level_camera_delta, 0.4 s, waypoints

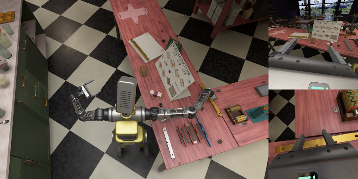R 738 1532 781, 62 75 22, 34 0 -94, 60. L -376 1266 755, 79 11 60, 57 23 -79, 110. Base. Camera 2547, -3 87 49, 100 3 0

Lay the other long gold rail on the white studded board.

R508542502500501499500 L500500500 B500500500
